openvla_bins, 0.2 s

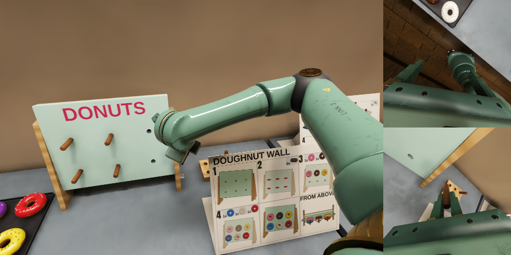R -13 68 577, 9 30 95, 45 -86 23, 15. L -416 261 160, 0 81 58, 83 -33 45, 110. Base. Head -34 36. Camera 626, 0 -81 -59

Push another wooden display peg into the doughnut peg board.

114 143 123 152 121 117 0 128 128 128 128 128 128 255 128 128 128 128 128
